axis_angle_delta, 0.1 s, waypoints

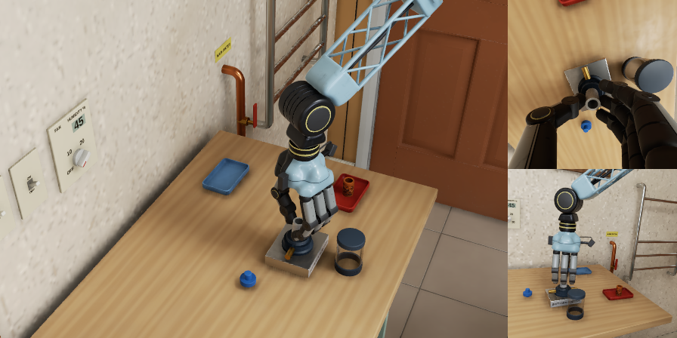R 755 13 97, 1 0 -100, -74 68 -1, 21, tips 0 -23 175, 30 19 177, 0 21 179, -30 18 177. Camera 797 1126 1083, 4 -79 -61, -100 -5 0

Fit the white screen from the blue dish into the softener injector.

position: 0.0 0.0 -0.1; rotation: -0.76 0.08 -0.64 0.3; gripper: 0.6; thumb: 0.0 0.2 0.0; index: 0.0 0.1 0.1; middle: 0.0 -0.4 -0.1; ring: 0.0 0.0 0.0
